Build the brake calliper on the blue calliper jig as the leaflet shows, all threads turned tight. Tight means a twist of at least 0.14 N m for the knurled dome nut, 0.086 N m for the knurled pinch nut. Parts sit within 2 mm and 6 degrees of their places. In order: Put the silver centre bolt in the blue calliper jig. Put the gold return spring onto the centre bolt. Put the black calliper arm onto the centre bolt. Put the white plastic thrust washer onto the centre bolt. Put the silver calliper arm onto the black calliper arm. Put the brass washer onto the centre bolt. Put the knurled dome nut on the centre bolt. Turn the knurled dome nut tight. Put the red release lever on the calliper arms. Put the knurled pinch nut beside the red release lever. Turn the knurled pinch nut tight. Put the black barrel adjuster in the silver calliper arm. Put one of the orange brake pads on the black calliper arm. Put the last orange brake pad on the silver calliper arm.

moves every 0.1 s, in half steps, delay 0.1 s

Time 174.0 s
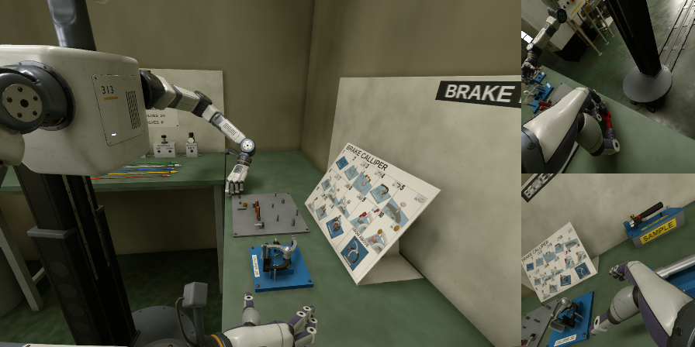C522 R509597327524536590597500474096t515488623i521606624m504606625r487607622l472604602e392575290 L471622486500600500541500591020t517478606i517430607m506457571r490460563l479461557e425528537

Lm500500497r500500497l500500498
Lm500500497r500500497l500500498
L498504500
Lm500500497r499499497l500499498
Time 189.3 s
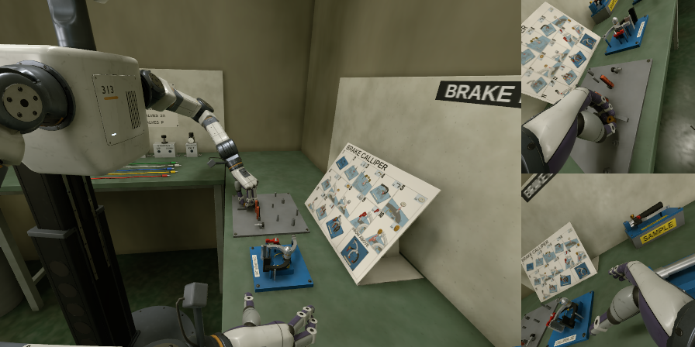C522 R509597327524536590597500474096t515488623i521606624m504606625r487607622l472604602e392575290 L485613451500600500420500560009t516463624i524438626m506440625r490460559l479460553e427536534

L512436471500492502500i499504499m500504499r499499499l500499498
L524446439500492502500m500503499l500499499e550522473
L535462414500492500500t499496499i500503500r499498499e573548450
L542476398500492500500t499495499i500503499r500499500l500500501e586562431
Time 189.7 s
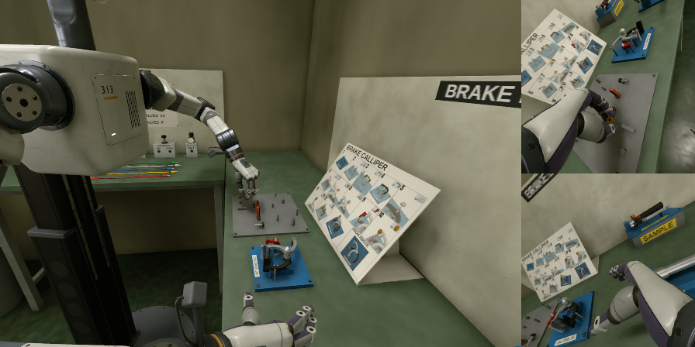C522 R509597327524536590597500474096t515488623i521606624m504606625r487607622l472604602e392575290 L487601446499600500418500557008t516464624i523440625m506441625r490459557l478459551e431536533

L544482394500492500500e587562419
L542482392500492500500t500494498r500500501e588554409
L542484394500490500500
L542484394500490500500
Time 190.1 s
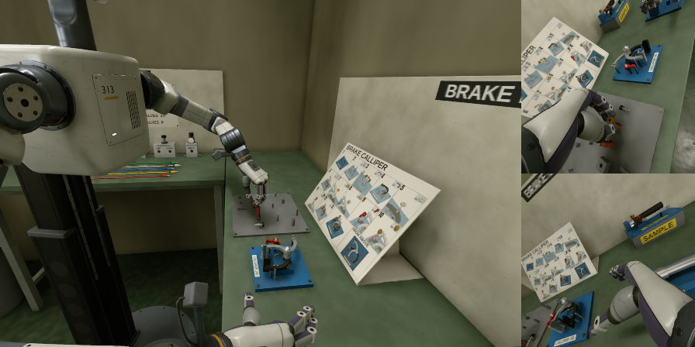C522 R509597327524536590597500474096t515488623i521606624m504606625r487607622l472604602e392575290 L496597425499600500415499553009t515464624i524441625m506441625r490458557l478459552e448547517

L542484396500492498500
L538484402500494498500t501493498
L535486408500492498500i499503499r500500499
L533488418500492500500l501500499e543504412
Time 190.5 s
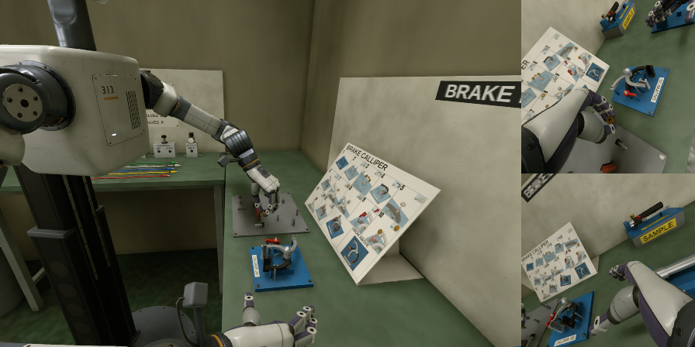C522 R509597327524536590597500474096t515488623i521606624m504606625r487607622l472604602e392575290 L503594407499600500412499548009t515464624i524440625m506441625r490458558l478459552e462554497

L528494428500494500500i499504499m500504499r500499499e535500424
L523506443500494500500r500499499l500500499e522504441
L515520457500494498500e509512454
L509526477500494498500
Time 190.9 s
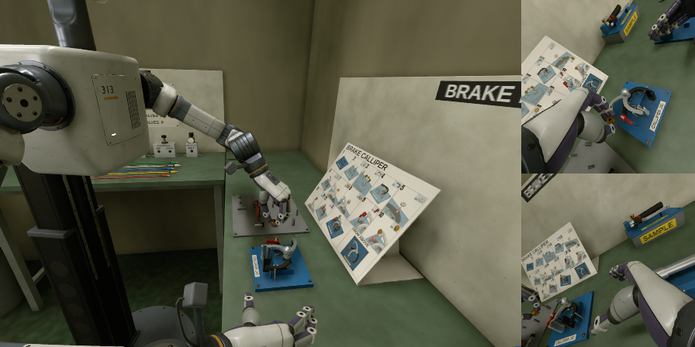C522 R509597327524536590597500474096t515488623i521606624m504606625r487607622l472604602e392575290 L510593390499600500410499543008t515464624i524440625m506441625r490457557l478459551e469555481

L502528492
L500518500500498500500
hold
L500500500
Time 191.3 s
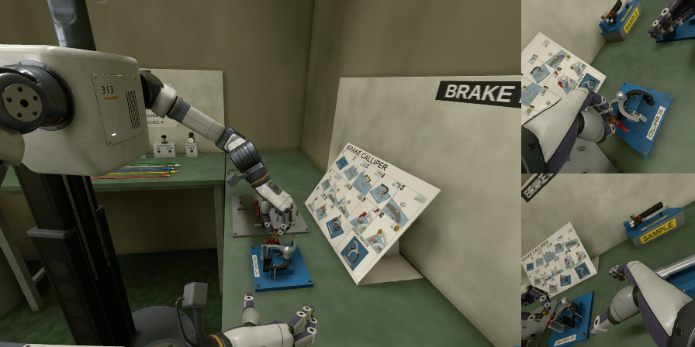C522 R509597327524536590597500474096t515488623i521606624m504606625r487607622l472604602e392575290 L511598387499600501409499541008t515464624i524440625m506441625r490457556l478459551e469557478

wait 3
L504502502
L504506502
L504508502
L500510500
